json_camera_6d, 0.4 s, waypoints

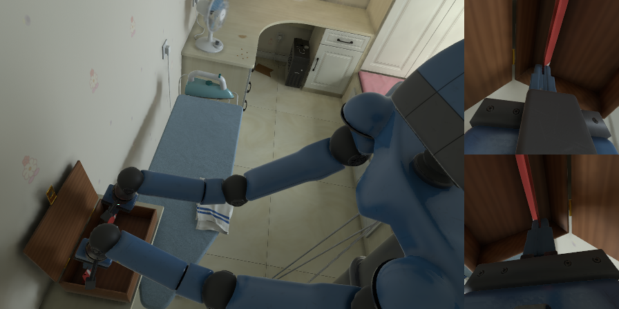R -405 191 1068, -50 52 69, -86 -42 -30, 2. L -430 328 946, -50 52 69, 86 42 30, 2. Base. Camera 2036, 14 -65 -75
{"right": {"position": [-0.405, 0.191, 1.068], "rotation": [-0.134, 0.741, -0.658, -0.856, -0.421, -0.299], "gripper": 0.002}, "left": {"position": [-0.430, 0.328, 0.946], "rotation": [0.133, -0.743, 0.656, 0.856, 0.420, 0.302], "gripper": 0.002}, "base": [0.000, 0.000, 0.000]}

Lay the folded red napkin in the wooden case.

{"right": {"position": [-0.362, 0.225, 1.096], "rotation": [-0.134, 0.740, -0.659, -0.886, -0.387, -0.255], "gripper": 0.000}, "left": {"position": [-0.387, 0.362, 0.974], "rotation": [0.132, -0.742, 0.657, 0.886, 0.386, 0.258], "gripper": 0.002}, "base": [0.000, 0.000, 0.000]}
